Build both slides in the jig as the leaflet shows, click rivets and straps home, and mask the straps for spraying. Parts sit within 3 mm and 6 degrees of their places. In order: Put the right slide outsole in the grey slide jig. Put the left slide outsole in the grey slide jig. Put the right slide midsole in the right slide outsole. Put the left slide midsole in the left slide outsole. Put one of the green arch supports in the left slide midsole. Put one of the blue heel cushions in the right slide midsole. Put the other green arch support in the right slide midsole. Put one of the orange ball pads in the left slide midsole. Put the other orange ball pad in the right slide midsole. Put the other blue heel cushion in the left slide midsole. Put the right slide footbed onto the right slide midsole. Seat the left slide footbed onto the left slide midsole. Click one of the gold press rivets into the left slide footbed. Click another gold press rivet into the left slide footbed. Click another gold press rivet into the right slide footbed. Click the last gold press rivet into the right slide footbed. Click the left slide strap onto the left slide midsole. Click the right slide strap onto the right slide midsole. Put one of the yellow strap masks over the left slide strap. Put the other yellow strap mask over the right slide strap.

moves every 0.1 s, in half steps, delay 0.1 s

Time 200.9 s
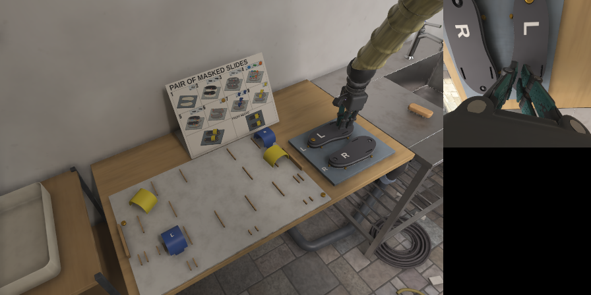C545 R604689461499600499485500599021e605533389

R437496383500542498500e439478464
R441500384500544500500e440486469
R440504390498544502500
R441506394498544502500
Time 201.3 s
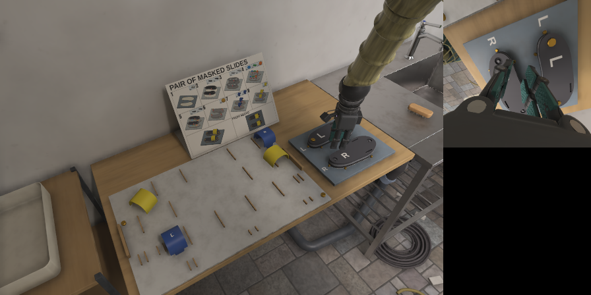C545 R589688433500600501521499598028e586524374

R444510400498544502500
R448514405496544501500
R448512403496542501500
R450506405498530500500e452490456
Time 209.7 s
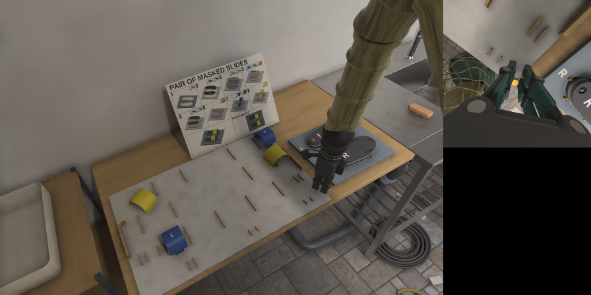C545 R572697399500600501559500581015e573523367

R584476586500496500500
R589484591500496498500
R591484591500496498500
R589484591500496498500
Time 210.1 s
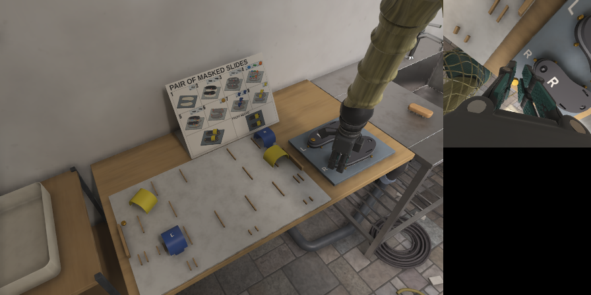C545 R589690416499600500556501583015e584521370

R589484591500494498500e545516535
R593486593502494498500e543520537
R590488589502496498500
R579490579
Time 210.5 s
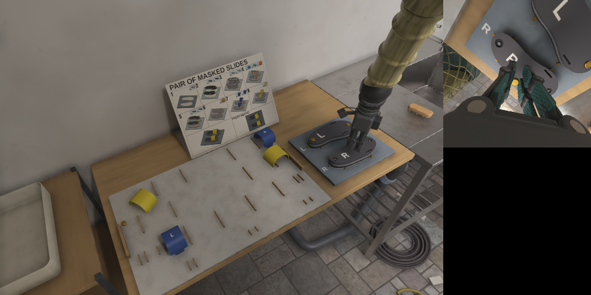C545 R608687436499600499553501585015e595525378

R567496567502498498500
R546512545
R525526524
R511524510
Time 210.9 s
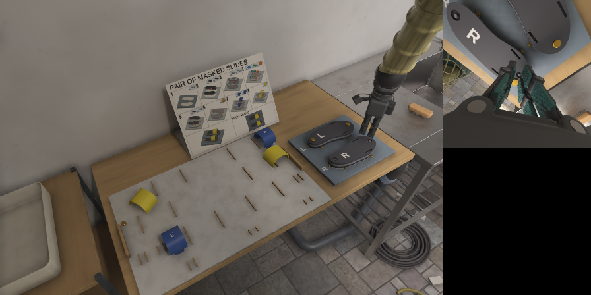C545 R623687451500600500552500586015e604530385

R502514502500500500500
R498508498
R498506498
R498506500
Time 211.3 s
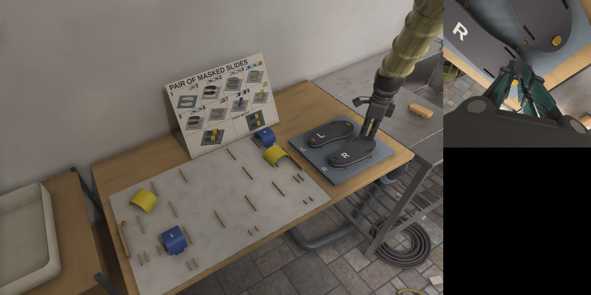C545 R624691452500600500552500585015e605533389

hold
R500502498
R500500498
R498500498
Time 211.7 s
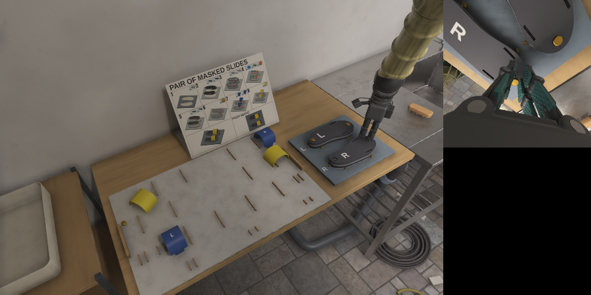C545 R624692452500600500552500585015e606533389

hold
hold
hold
hold
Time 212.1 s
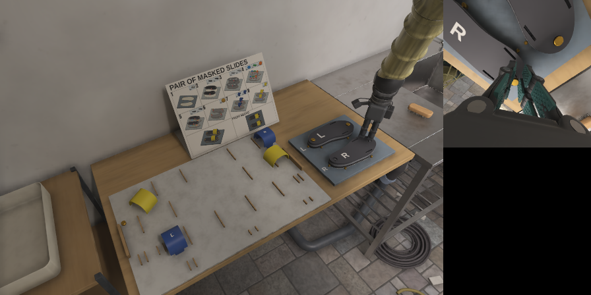C545 R624692452500600500552500585015e605533389

R500506498
R498514500
R498514500
R498508500
R500504498
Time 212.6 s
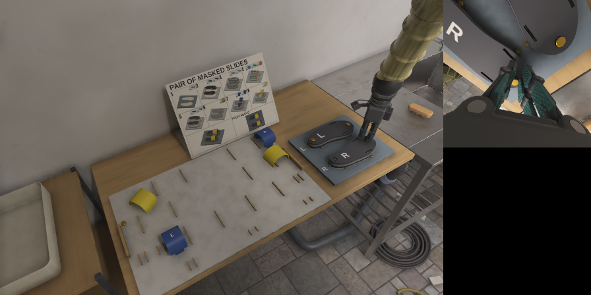C545 R624695452500600500552500586015e606535391

R501502496
R500502498
R500502500500500500510
R500500500500500500506
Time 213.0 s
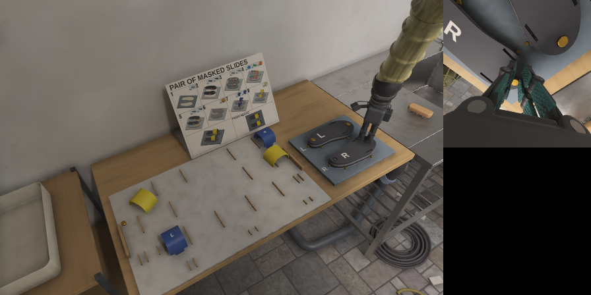C545 R624696452500600500552500586015e606535391

hold
hold
hold
hold
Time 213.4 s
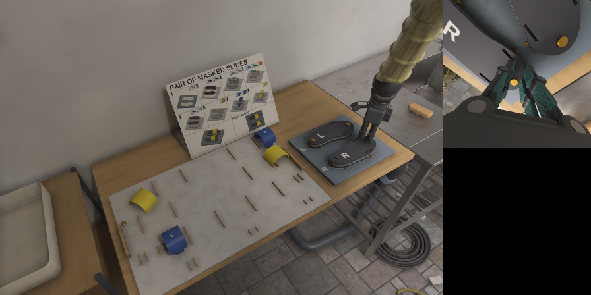C545 R624696452500600500552500586021e606536391

R500492498
R500484498500500500479
R498488498
R498500498
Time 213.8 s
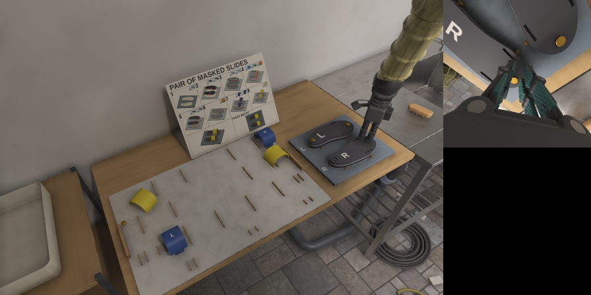C545 R624694452500600500552500586011e606535390

R498510498
R500516500
R500516500
R500516500
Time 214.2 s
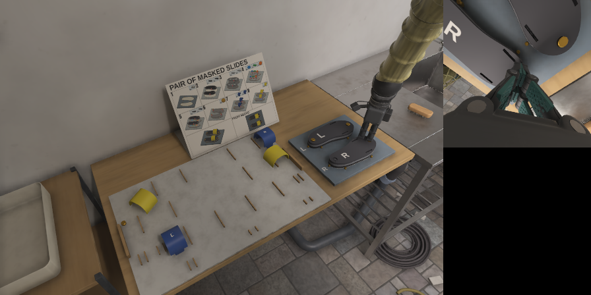C545 R624696452500600500552500585000e606535391

hold
hold
R498494498e495494493
R492472497
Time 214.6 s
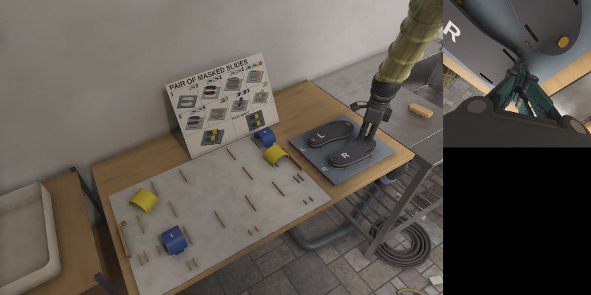C545 R624696452501600499552500586000e605536392

R469458489
R441454477502502500528
R408468464502504498500
R385482456500506498500
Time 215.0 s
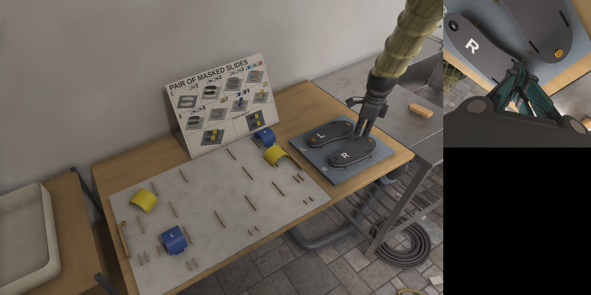C545 R615689450500600500553500585004e600530385

R378492453498510500500
R379494455500514502500
R381498458500518502500e412502466
R382502464498520502500e405506461
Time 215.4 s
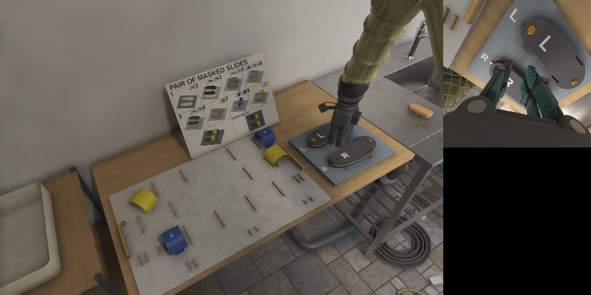C545 R589686440501600501560499580028e581527377

R378504465498522502500e406506453
R378498461500522502500e411506448
R379494455500522502500
R379494455500522502500
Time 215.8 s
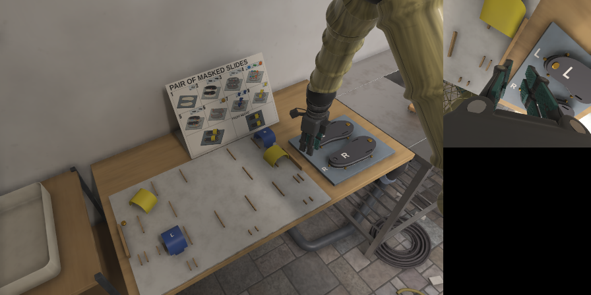C545 R560687430501600500573499568028e555529363

R377496459500522502500
R376498461500522502500
R379496457500522502500e412526426
R377494457500524502500e415530420
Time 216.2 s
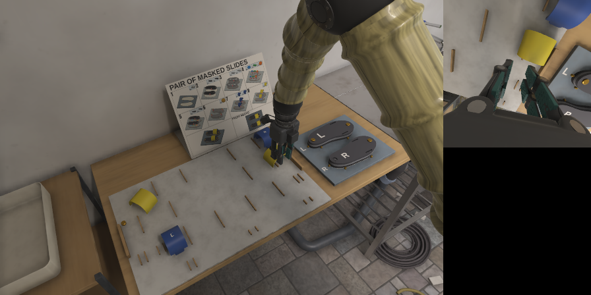C545 R537687423500600500582500557028e541531352

R379496459500522500500
R379498459500522500500
R379498459500522502500
R379496459500522502500e440538430
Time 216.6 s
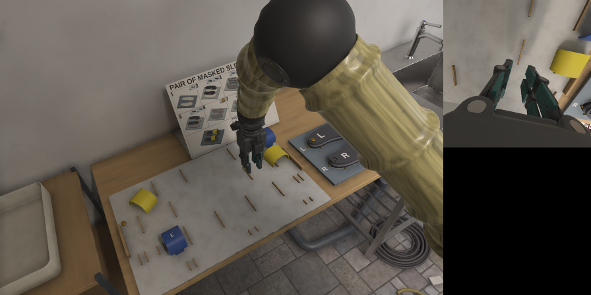C545 R510686414501600501591499542028e523539334

R379496459500522502500e442542430
R379498459500522502500e461532448
R381498460500522502500e482518473
R380496462500522502500e490510488
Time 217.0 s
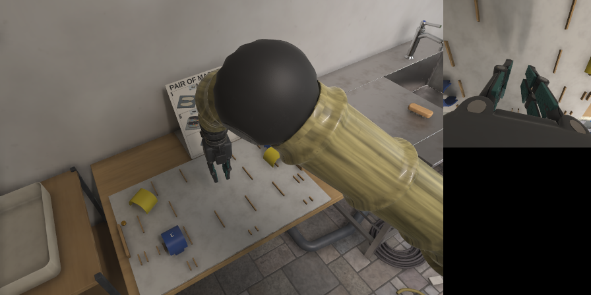C545 R484686404501600500597499526028e511547319

R378494461500524502500e490510497
R379496459500522502500e490514502
R379496459500522502500e491516507
R379496459500522502500e488520512
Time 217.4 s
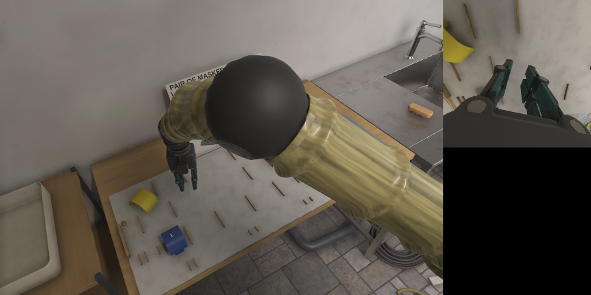C545 R454685394501600500600499507028e507551317

R381498460500520502500e481528507
R381498460500516502500e478534511
R379498459500514502500e473544506
R382498462500510502500e474546514
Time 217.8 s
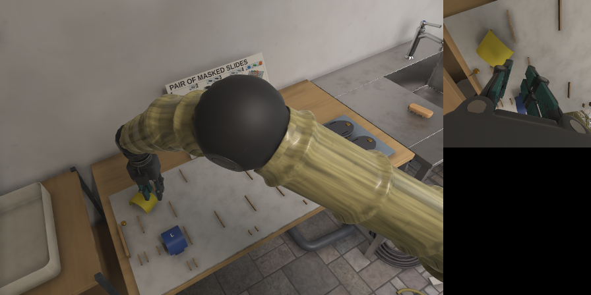C545 R428685386501600500600499494028e502559318

R392500463500506502500e474550512
R409506470500504502500e473552506
R438520480
R465528491
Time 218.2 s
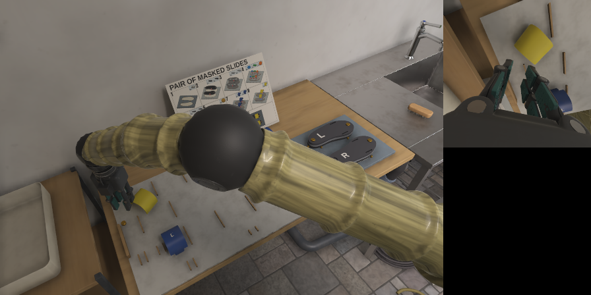C545 R410686379501600500600499490028e497568319

R486528498
R496518501
R500512500
R500508500
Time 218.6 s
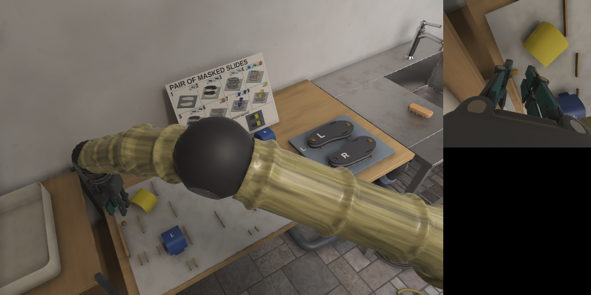C545 R407691378500600500600499490028e494574320

R502506500
hold
hold
R500500500
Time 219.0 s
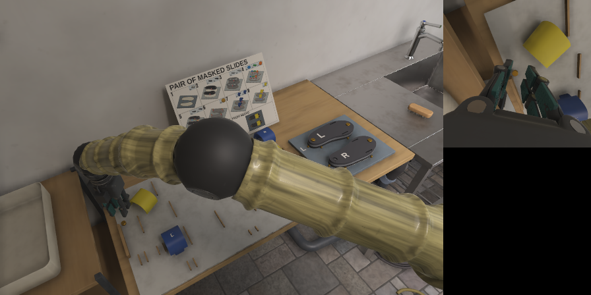C545 R407692378500600500600500490028e494575320

hold
R500500500
hold
hold
R502512498
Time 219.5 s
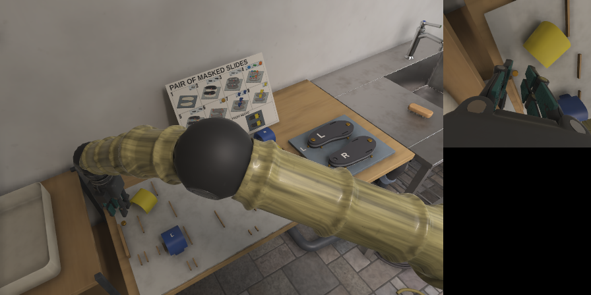C545 R407693379500600500600500490028e494575320

R503528496
R501538496
R500538498
R500530500
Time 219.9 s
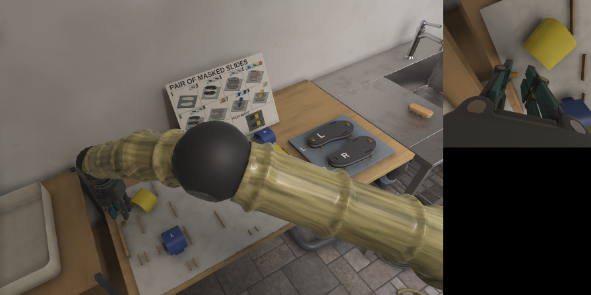C545 R407697378500600500600500490028e493577321

R500522500
R500512498
R502506498500500500483
hold
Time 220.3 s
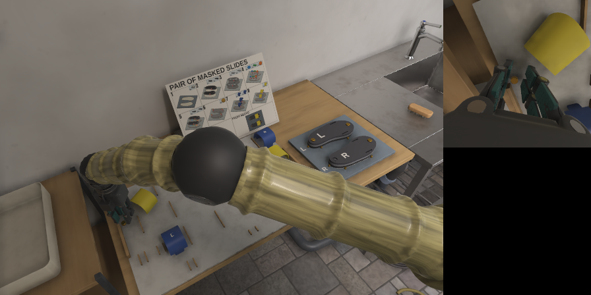C545 R407703378500600500600500490028e492580321

R500500500
hold
hold
hold
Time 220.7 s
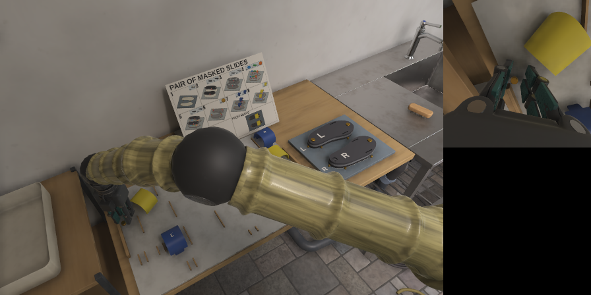C545 R407703378500600500600500490021e492580322

hold
hold
R500494500
R500474500
R504450501
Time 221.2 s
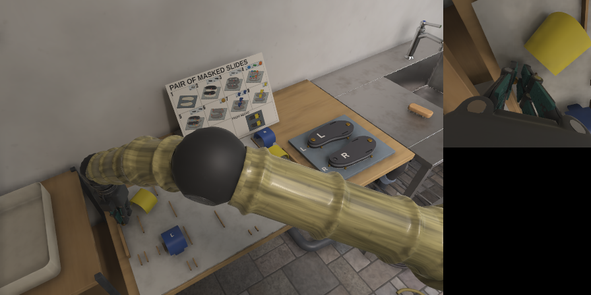C545 R407703378500600500600500490011e492580322

R516432502
R531426507
R566442518
R597460529
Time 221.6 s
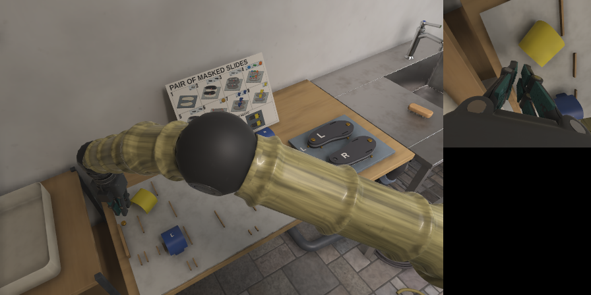C545 R412688379500600500600500490011e498566320

R618478536
R625492539
R629500540500498498500e548440519
R629500540e547444521
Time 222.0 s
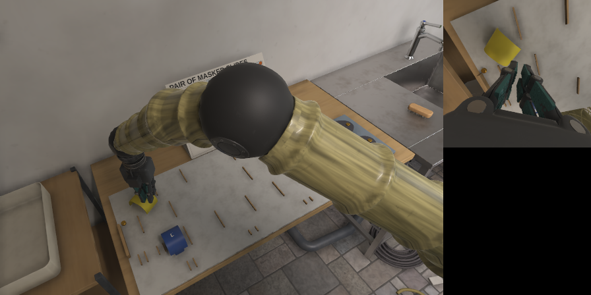C545 R434684386499600500600501490011e507553322

R629500540
R630500538500498498500
R630500538
R627500540500498498500
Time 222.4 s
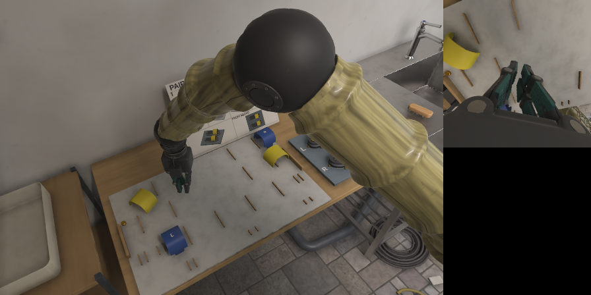C545 R462684394500600500600500492011e518541329

R627500540
R629500540500498498500
R627500540
R630500538500498500500
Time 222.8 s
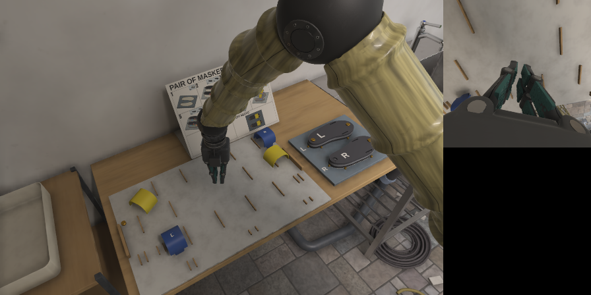C545 R490684403500600500600500493011e532532339

R628500538
R628498538500498498500
R627498540
R627500540500498498500
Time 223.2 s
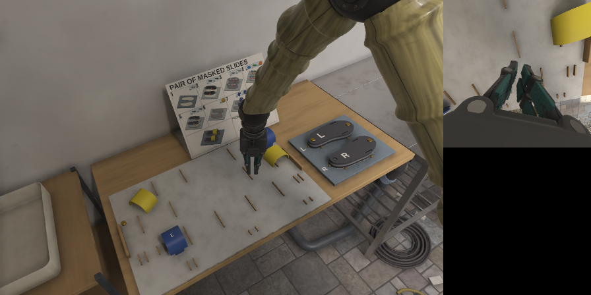C545 R518684411499600500600501495011e548526351

R629500540
R629500540500498498500
R627500540
R630498538500498498500
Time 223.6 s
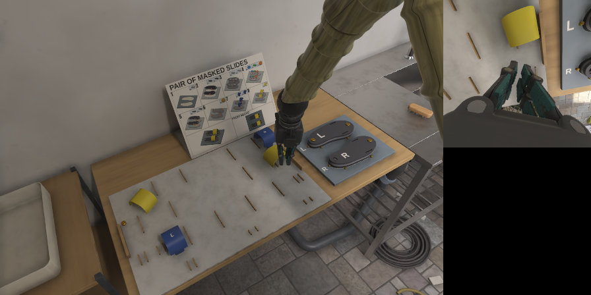C545 R546684420499600500600501496011e566522362

R629498540
R625500539
R616502536
R600506532
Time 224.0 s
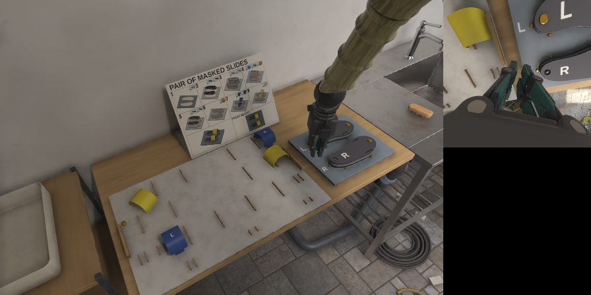C545 R573685428499600499600501497011e585521370

R571518523
R540530514
R517526509
R504516503
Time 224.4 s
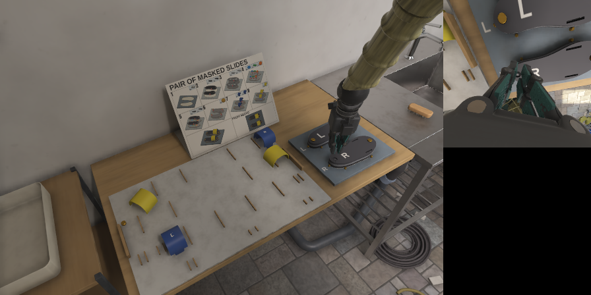C545 R589689432499600499600501497011e596524377

R500508498
R500506498
R500506500
hold
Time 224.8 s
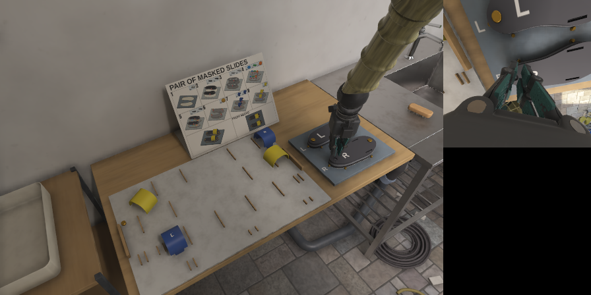C545 R590691433500600500600500497011e595526379

R498502500
hold
R500500498
hold
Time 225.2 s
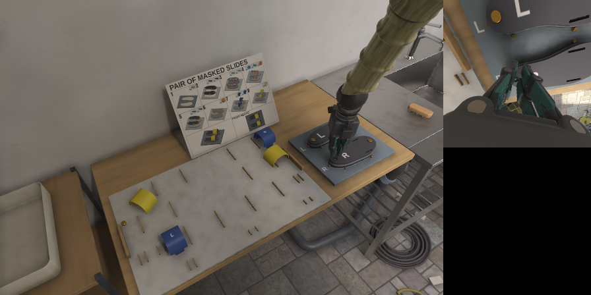C545 R590692433500600500600500497011e595526380

hold
hold
R475498492500498500517
R448496484
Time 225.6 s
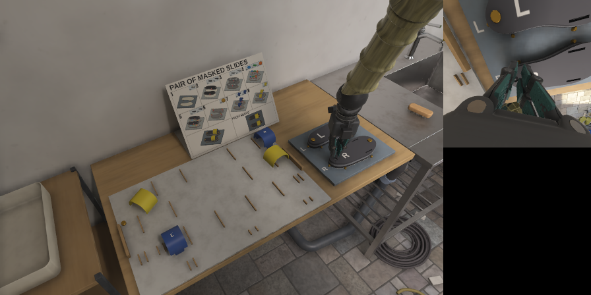C545 R590692433500600500600500497011e595526380

R415494473
R390494465
R378494461
R374492463
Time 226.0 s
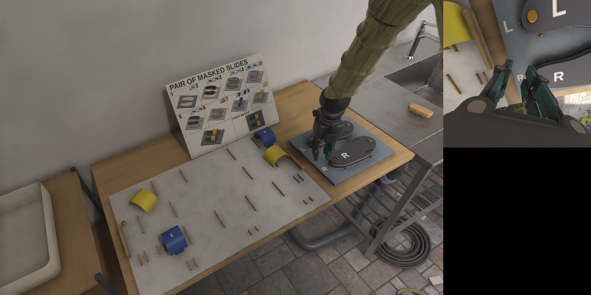C545 R570692427501600500600499498028e577526373

R372492462
R373492460
R373492460
R372492462
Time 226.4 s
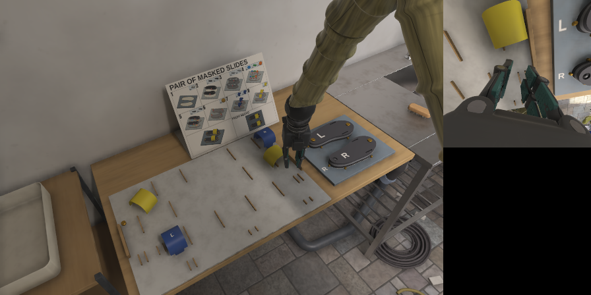C545 R543690419501600500600499498028e559527363

R374494463
R372492462
R372492462
R370492462
